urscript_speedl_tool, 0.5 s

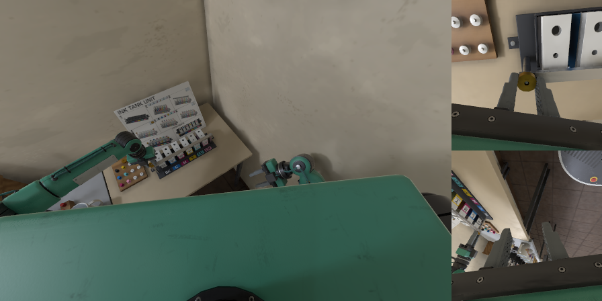R 132 643 212, -67 74 -3, 49 41 -77, 44. L -386 713 319, 0 100 -1, 95 0 33, 25. Base. Head -6 61. Camera 828, 0 87 49, 100 0 0

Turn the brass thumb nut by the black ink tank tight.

speedl(in_tool([0.000, 0.000, 0.000, 0.00, 0.00, 0.00]), a=5) # right
rq_move(154) # right
speedl(in_tool([0.000, 0.000, 0.001, 0.00, 0.01, 2.22]), a=5) # left
rq_move(255) # left
set_base([0.000, 0.000, 0.000])
set_head([0.00, 0.00])
